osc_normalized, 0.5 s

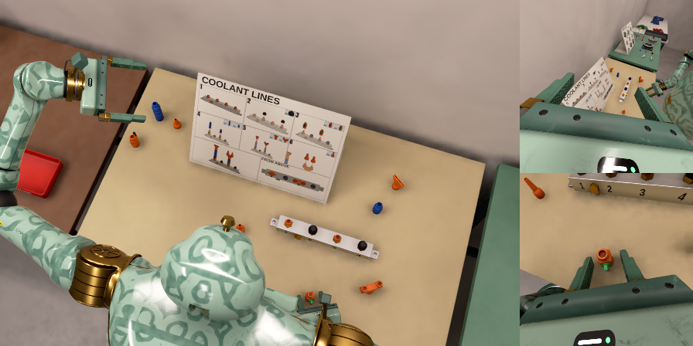R 220 -159 25, 61 33 -72, 47 -88 0, 48. L 432 317 512, 36 -86 -35, -93 -34 -13, 110. Base. Camera -109 -152 1663, 36 13 -93, 32 -95 -1

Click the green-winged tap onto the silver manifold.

[0.026, 0.013, -0.025, 0.000, 0.000, 0.000, 0.85, 0.000, 0.000, 0.000, 0.000, 0.000, 0.000, -1.00, 0.000, 0.000, 0.000]
